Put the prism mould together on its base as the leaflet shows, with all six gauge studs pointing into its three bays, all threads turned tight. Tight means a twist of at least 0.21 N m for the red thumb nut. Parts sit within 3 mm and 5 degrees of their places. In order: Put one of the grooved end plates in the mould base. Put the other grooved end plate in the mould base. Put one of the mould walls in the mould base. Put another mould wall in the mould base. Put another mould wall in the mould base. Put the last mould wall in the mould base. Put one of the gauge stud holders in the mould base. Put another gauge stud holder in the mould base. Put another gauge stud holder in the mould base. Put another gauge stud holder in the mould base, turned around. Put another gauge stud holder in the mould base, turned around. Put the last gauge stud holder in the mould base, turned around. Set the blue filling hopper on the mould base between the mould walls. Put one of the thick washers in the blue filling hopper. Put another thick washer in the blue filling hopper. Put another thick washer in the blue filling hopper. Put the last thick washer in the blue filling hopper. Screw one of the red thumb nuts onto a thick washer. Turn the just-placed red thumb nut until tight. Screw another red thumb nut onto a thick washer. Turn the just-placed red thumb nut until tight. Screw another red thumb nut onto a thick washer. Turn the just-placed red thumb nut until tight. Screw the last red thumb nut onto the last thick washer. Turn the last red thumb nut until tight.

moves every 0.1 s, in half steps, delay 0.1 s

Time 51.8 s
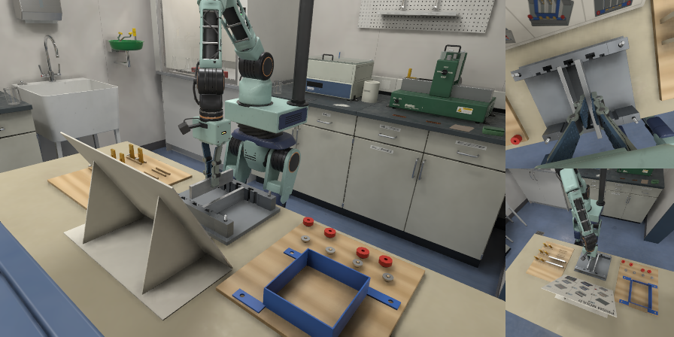C522 R469600474500600499423500564009e466469537

R500508500
R500508500
R500508500
R500508500
R500508500
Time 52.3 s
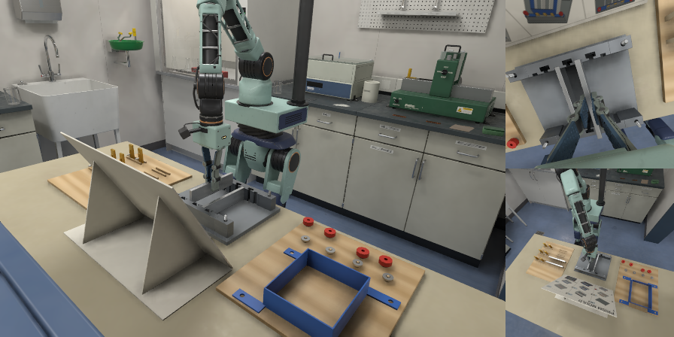C522 R469604474500600499423500564009e466471535

R500506500
R500506500
R502508501
R500508500
R500508500
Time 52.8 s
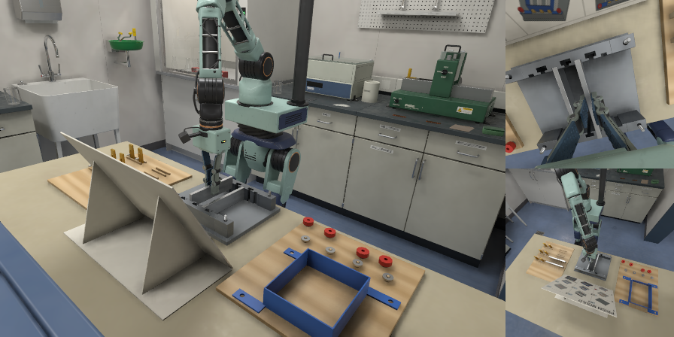C522 R469606474500600499423500564009e466472533

R500508500
R500508500
R500506500
R500508500
R500506500
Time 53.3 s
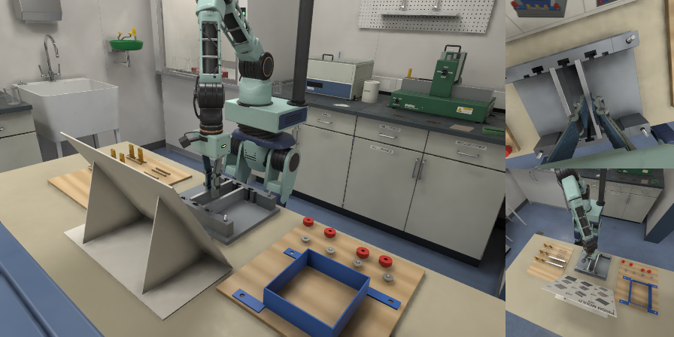C522 R469609473500600499423500564009e465474532

R500504500
R500502500
hold
R500500500
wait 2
R500498500
hold
